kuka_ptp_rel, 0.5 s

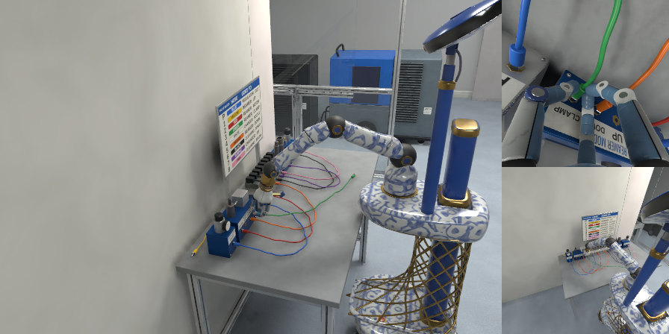R joints -21 56 5 72 -19 37 -58, 659 237 877, 30 0 -95, -9 100 -3, 6, tips 0 -18 146, 8 4 144, -2 6 143. Torso joints 570. Base. Camera 40 1712 1928, 36 -82 -45, -93 -37 -7

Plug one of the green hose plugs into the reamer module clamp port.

PTP_REL {A1 -0.52, A2 -1.72, A3 -0.43, A4 3.31, A5 -0.29, A6 -1.61, A7 1.04}
GRIP(30.9)
SET_thumb({thumb_x 0.0, thumb_y 1.6, thumb_z -1.5})
SET_index({index_x 0.1, index_y -0.7, index_z -0.2})
SET_middle({middle_x 0.1, middle_y -0.1, middle_z -1.5})
SET_base({forward 0.7, left 0.1, turn_left -0.06})
